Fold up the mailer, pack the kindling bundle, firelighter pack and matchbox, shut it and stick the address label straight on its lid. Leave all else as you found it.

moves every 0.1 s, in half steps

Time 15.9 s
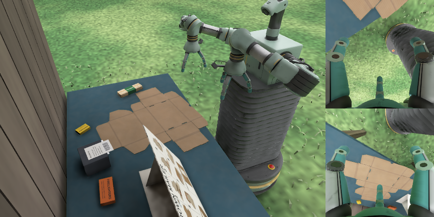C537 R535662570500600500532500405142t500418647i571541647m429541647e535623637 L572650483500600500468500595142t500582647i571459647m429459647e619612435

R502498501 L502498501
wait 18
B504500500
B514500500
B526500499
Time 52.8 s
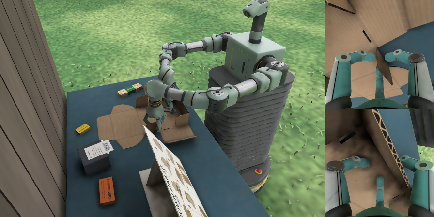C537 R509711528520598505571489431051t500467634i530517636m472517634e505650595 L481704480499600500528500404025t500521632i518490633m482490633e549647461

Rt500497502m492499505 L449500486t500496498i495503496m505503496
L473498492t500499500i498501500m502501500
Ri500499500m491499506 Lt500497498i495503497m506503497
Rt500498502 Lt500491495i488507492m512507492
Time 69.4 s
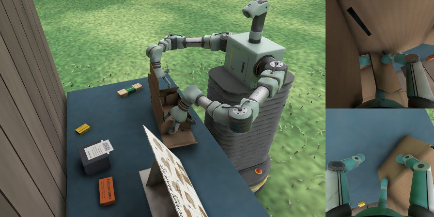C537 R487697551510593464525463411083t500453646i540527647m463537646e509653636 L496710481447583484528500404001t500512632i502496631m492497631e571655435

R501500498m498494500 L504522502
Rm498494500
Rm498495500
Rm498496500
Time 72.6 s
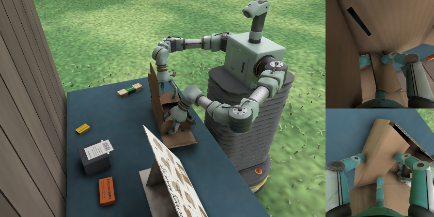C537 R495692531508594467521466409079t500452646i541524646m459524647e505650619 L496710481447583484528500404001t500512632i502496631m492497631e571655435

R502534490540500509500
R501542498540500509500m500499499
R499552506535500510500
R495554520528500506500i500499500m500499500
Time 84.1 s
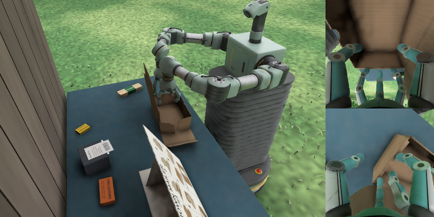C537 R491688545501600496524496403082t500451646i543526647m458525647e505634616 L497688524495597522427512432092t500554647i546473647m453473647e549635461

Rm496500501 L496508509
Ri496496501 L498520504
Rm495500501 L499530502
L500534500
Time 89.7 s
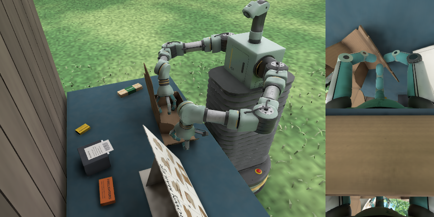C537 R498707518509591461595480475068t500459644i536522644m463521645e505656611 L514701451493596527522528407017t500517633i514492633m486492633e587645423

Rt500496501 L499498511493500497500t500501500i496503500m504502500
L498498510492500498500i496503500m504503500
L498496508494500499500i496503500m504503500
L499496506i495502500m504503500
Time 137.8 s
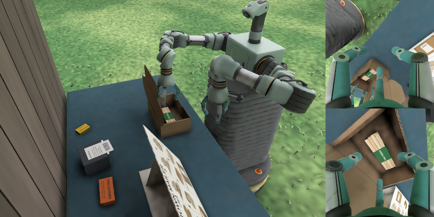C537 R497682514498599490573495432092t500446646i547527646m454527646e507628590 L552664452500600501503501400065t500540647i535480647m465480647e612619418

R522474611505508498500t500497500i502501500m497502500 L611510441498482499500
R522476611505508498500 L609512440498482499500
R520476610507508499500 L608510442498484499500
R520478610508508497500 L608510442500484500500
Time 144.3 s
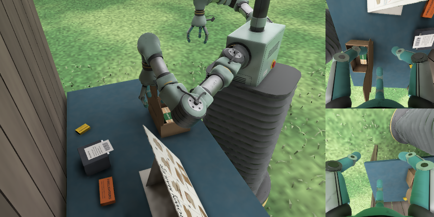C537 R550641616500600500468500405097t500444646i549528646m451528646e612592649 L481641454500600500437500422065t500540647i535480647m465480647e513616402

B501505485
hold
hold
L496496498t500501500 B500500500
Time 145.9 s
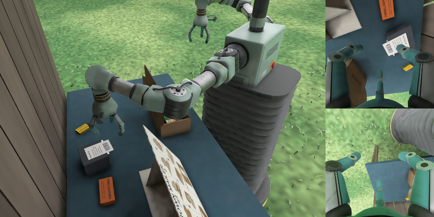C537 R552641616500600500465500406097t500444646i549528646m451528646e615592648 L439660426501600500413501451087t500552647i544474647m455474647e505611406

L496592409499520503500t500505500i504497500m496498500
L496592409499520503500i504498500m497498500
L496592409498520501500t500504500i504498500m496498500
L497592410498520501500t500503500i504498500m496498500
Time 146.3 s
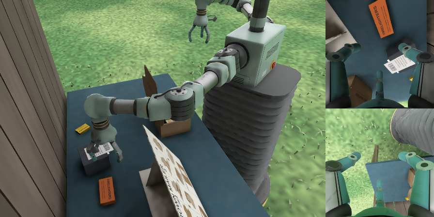C537 R552641616500600500465500406097t500444646i549528646m451528646e615592648 L438677410500600500407501462097t500557647i549472647m451472647e508612405

L497592410500522500500t500504500m496498500
L498586415501520502500i502498500
L498556441499514503500
L500524471i501499500
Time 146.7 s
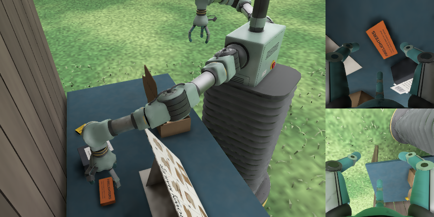C537 R552641616500600500465500406097t500444646i549528646m451528646e615592648 L437693395501600501403501474104t500560647i552470647m448470647e503615408

hold
hold
hold
L501532502496498508500
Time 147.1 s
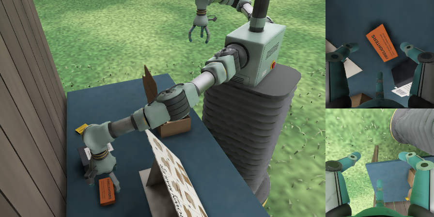C537 R552641616500600500465500406097t500444646i549528646m451528646e615592648 L436694394500600500403500475104t500561647i552470647m448470647e503615408

L498564501492498513500
L498578501
L500564500
L501538502
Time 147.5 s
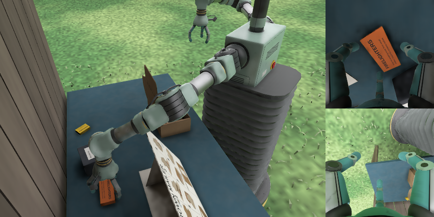C537 R552641616500600500465500406097t500444646i549528646m451528646e615592648 L436706394495600497404494474104t500561647i552470647m448470647e501617410

hold
L503500501
Lt500495500i497502500m503501500
Lt500487500i490506500m510505500
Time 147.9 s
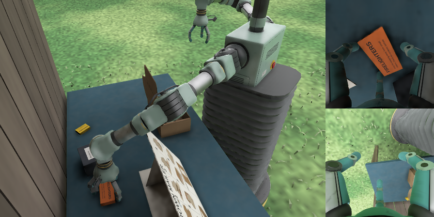C537 R552641616500600500465500406097t500444646i549528646m451528646e615592648 L436708394494600497404494474104t500560647i552470647m448470647e500618411

Li490506500
Li491505500m509505500
Lt500496500i496503500m504502500
Lt500507500m502502500
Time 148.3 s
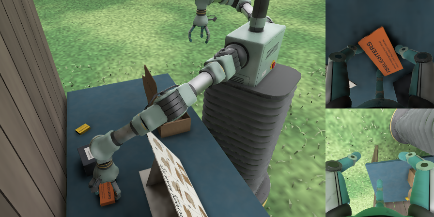C537 R552641616500600500465500406097t500444646i549528646m451528646e615592648 L435708394494600497404494474080t500548647i542476647m458475647e500618411

Lt500498499i490506499m510506499
Lt500497499i496502499m504503499
Lt500488498i490505498m509505498
Lt500485498i488507497m512507497
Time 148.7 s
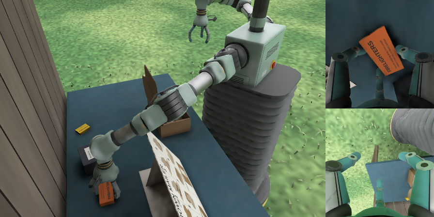C537 R552641616500600500465500406097t500444646i549528646m451528646e615592648 L435708394494600497404494474072t500547646i536478646m463478646e500618411

hold
Lt500486498i490509498m511509498
L504490502t500485497i493510498m507509498
L503466501498500501500
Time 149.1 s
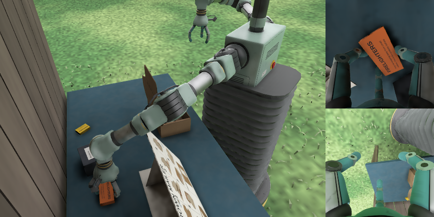C537 R552641616500600500465500406097t500444646i549528646m451528646e615592648 L436708394495600497404494474063t500546646i530479645m470479645e500618411

L503438501t500486498i492508498m507508498
L504406499e531480474
L504384499e531480471
L504370499e529482478
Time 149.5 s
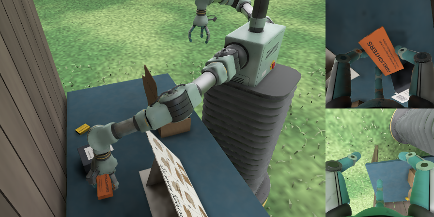C537 R552641616500600500465500406097t500444646i549528646m451528646e615592648 L436697394494600496404493474061t500545646i528479645m471479645e506614406

L503366501e520484487
L503366501i495509498
L503366501
L503364501
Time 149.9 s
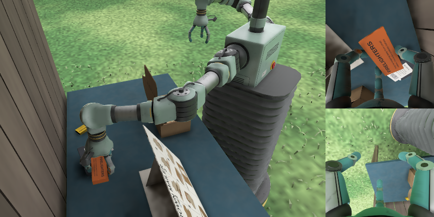C537 R552641616500600500465500406097t500444646i549528646m451528646e615592648 L435670394494600496404493474061t500546646i527479645m472479645e510610403

L504366499
L504382502
L504398502e471494522
L504412502
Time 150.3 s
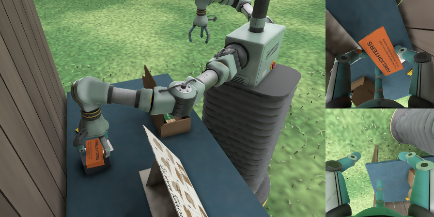C537 R552641616500600500465500406097t500444646i549528646m451528646e615592648 L436650394494600496404493474061t500546646i527479645m472479645e507607405

L503428501i496510498m505509498
L504446499
L504458499
L506460501i495508498m506508498
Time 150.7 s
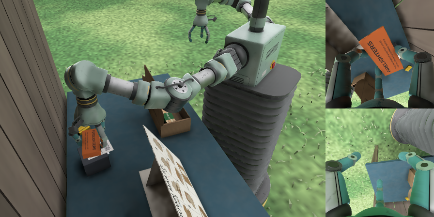C537 R552641616500600500465500406097t500444646i549528646m451528646e615592648 L435638394494600496404493474060t500546646i528479645m472479645e503605409

L506458501
L506458501
L506460501
L504470502
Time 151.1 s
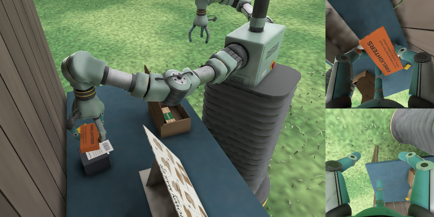C537 R552641616500600500465500406097t500444646i549528646m451528646e615592648 L436631393494600496404494474060t500546646i528479645m472479645e502599410

hold
hold
hold
hold
hold
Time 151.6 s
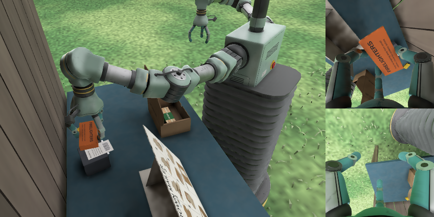C537 R552641616500600500465500406097t500444646i549528646m451528646e615592648 L435629394494600496404493474060t500546646i528479645m472479645e502597411

L508496502
R506498501 L509498503
hold
L508498502
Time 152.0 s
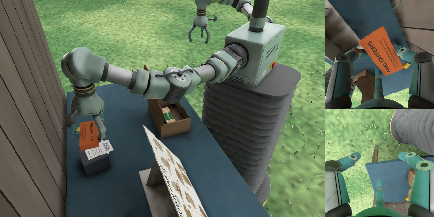C537 R553641616500600500465500406097t500444646i549528646m451528646e615592648 L436629394494600496404493474060t500546646i528479645m472479645e503597410

hold
hold
hold
B500500502
B500498507
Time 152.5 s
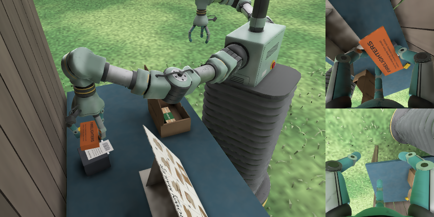C537 R552641616500600500465500406097t500444646i549528646m451528646e615592648 L436629393494600496404493474060t500546646i528479645m472479645e503597410

B501497516
B502495526
B502493535
B503491543
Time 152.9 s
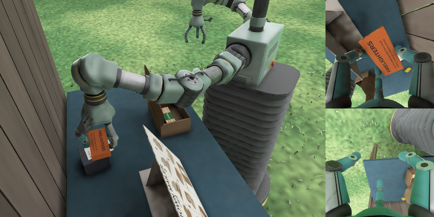C537 R544641614500600500473500404097t500444646i549528646m451528646e606592650 L448629382495600495406493465060t500546646i528479645m472479645e512597405

B503490550
B504488557
B504487564
B505486570
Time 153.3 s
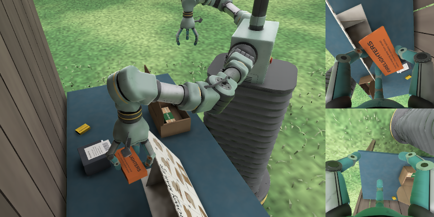C537 R529641606500600500491500400097t500444646i549528646m451528646e585592654 L476629361495600495414493449060t500546646i528479645m472479645e533597396

B505485574
B505484577
B505484580
B506484581
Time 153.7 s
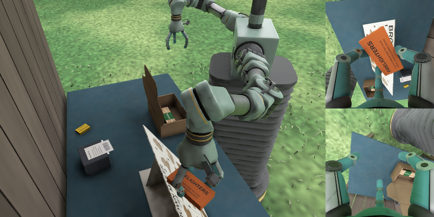C537 R512641593500600500515500401097t500444646i549528646m451528646e555592652 L518629342497600494428493431060t500546646i528479645m472479645e564597389

B506484582
B506484581
B505484579
B505485576
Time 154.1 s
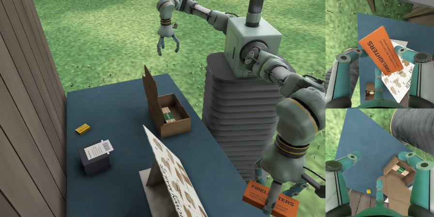C537 R498641575500600500538500408097t500444646i549528646m451528646e525592643 L564629333498600493447493415060t500546646i528479645m472479645e598598390

B505486573
B505486568
B504487562
B503489556
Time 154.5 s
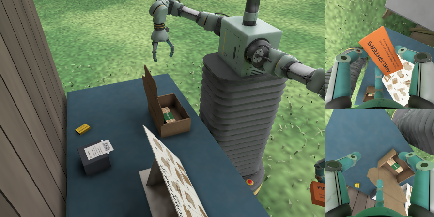C537 R489641558500600500556500417097t500444646i549528646m451528646e502592629 L603629334500600493465493407060t500546646i528479645m472479645e625598397

Lm504509498 B503491548
B503492540
B502493532
Lm505508498 B501495524
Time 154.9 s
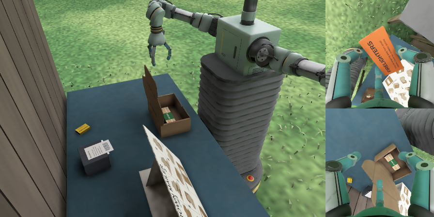C537 R486641548500600500565500424097t500444646i549528646m451528646e490592619 L624629338501600493476493403060t500546646i528479645m472479645e641598404

B501497514
hold
hold
L501498507 B500500500
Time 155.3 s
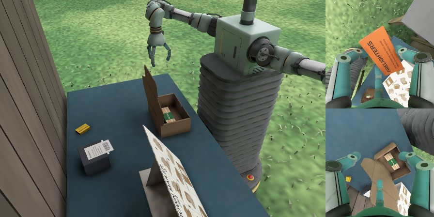C537 R486641547500600500566500425097t500444646i549528646m451528646e487592617 L627629339501600493478493403060t500546646i528479645m472479645e644598406

L493500517500502500500
L485502528500504500500
L479506536500506500500
L477506540500506500500
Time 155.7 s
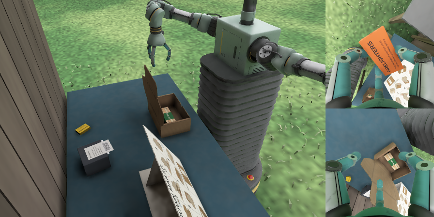C537 R486641547500600500566500425097t500444646i549528646m451528646e487592617 L624630343501600493475493403060t500546646i528479645m472479645e647600407

L477508540500506500500e529508513
L474508541500506500500e528504515
L460516558500510500500e535500519
L443522583499514502500e542498522
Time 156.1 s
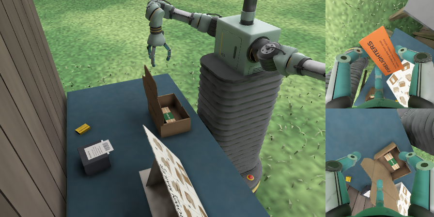C537 R486641547500600500566500425097t500444646i549528646m451528646e487592617 L620632349501600492471493404060t500546646i528479645m472479645e653601409

L429528600501516503500e539500521
L425530608502518501500e527504514
L423530607502518501500
L424530605502518501500
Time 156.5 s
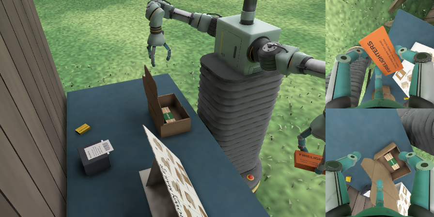C537 R486641547500600500566500425097t500444646i549528646m451528646e487592617 L604639370500600493460493409060t500546646i528479645m472479645e659602413

L424530602502518501500
L424528602502518501500
L424528605500518500500
L424528605499518502500
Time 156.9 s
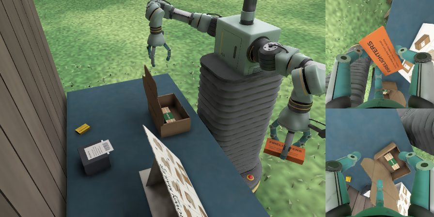C537 R486641547500600500566500425097t500444646i549528646m451528646e487592616 L590645388499600493450493414060t500546646i528479645m472479645e657605411

L424528605501518503500
L425528603502518501500
L425528603502518501500
L425530603502518501500
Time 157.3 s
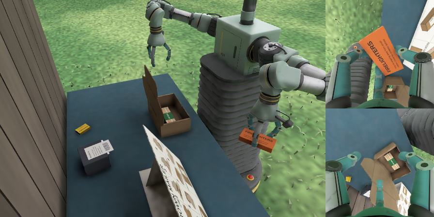C537 R486641547500600500566500425097t500444646i549528646m451528646e487592616 L576651407498600493440493420060t500546646i528479645m472479645e647609406

L424530602502518501500
Re499502497 L425530603500520500500e388532468
L424528605500518500500
L424526605500518500500
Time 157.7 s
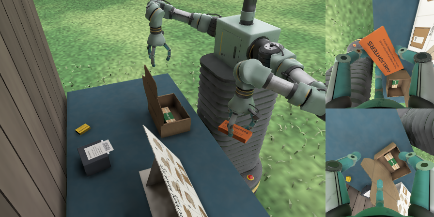C537 R486641547500600500566500425097t500444646i549528646m451528646e487592616 L562657425497600493431493428060t500546646i528479645m472479645e628615400

L424528605502518501500
L424530602501518503500
L425530603502518501500
L425528603500518500500
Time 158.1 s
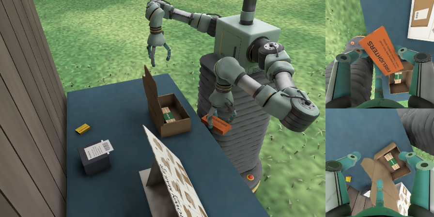C537 R486641547500600500566500425097t500444646i549528646m451528646e487592616 L548663443497600494424494436060t500546646i528479645m472479645e602621399

L425528603500518500500
L425528603499518502500
L425530603501518503500e367516554
L425528603502518501500
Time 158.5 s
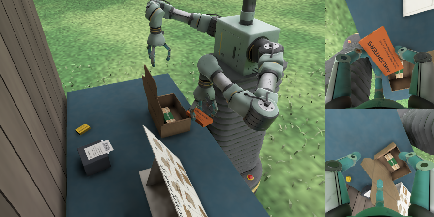C537 R486641547500600500566500425097t500444646i549528646m451528646e487592616 L534669462496600494417493445060t500546646i528479645m472479645e576626407

L425528603502518501500
L425528603500518500500
L425530603499518502500e395508578
L426530601499518502500e405504581
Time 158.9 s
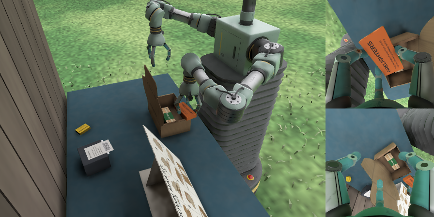C537 R486641547500600500566500425097t500444646i549528646m451528646e487592616 L520674481495600494411493455060t500546646i528479645m472479645e555628420

L426530601502518501500
L426530601502518501500
L426530601502518501500
L429528596501518503500
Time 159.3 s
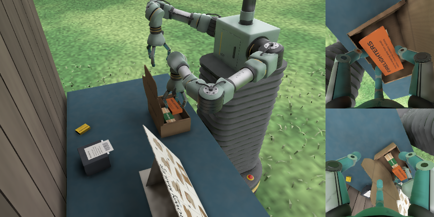C537 R486641547500600500566500425097t500444646i549528646m451528646e487592616 L506680499495600496406494465060t500546646i528479645m472479645e540629437

L451518567501514503500
L478508534
hold
hold
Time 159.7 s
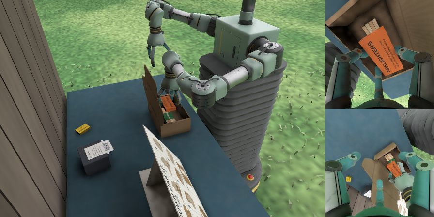C537 R486641547500600500566500425097t500444646i549528646m451528646e487592616 L501683506494600496405493470060t500546646i528479645m472479645e534630445

L504496497
hold
hold
L501496498
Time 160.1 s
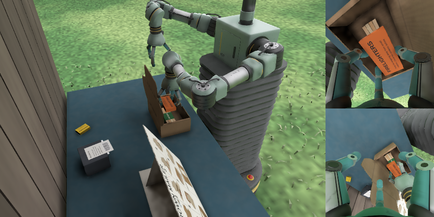C537 R486641547500600500566500425097t500444646i549528646m451528646e487592617 L501682506494600496405493470060t500546646i528479645m472479645e534630445

R504498497 L501496494
hold
hold
hold
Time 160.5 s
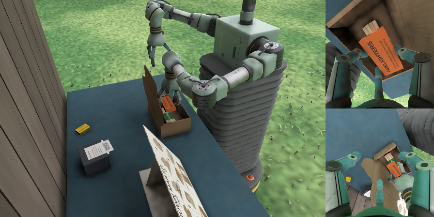C537 R486641547500600500566500425097t500444646i549528646m451528646e487592616 L501682505494600496405493470060t500546646i528479645m472479645e535630445

hold
L504530500e502512501
L504562500e506530501
L504584500e509546505
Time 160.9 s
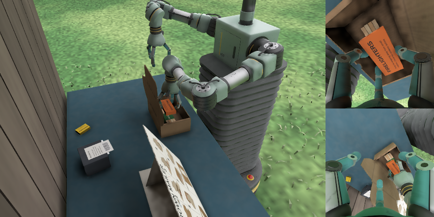C537 R486641547500600500566500425097t500444646i549528646m451528646e487592616 L501689505494600496405493470060t500546646i528479645m472479645e535632445

L504578500e511548506
L504562500e508536506
L504544500i494507498m505507498e504520505
L503522499t500492499i501503500m499503500e501506503
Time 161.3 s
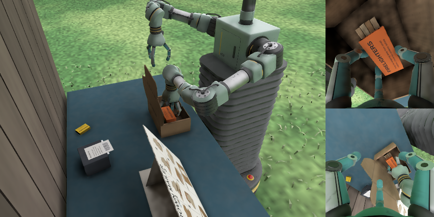C537 R486641547500600500566500425097t500444646i549528646m451528646e487592616 L501701505494600496405493470060t500546646i527479645m472479645e536639445

Lt500503500i512497501m488497501e499500502
Lt500510500i520492501m480492501
Lt500511500i521492501m479492501
L503498499t500510500i516494500m485494500
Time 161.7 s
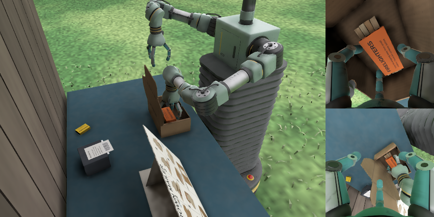C537 R486641547500600500566500425097t500444646i549528646m451528646e487592616 L501701505494600496405493470092t500555647i546472647m454472647e536639445

Lt500504500i507498500m494498500
Li502500500
Lt500499500
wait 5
R504496497
hold
hold
hold
L503452499
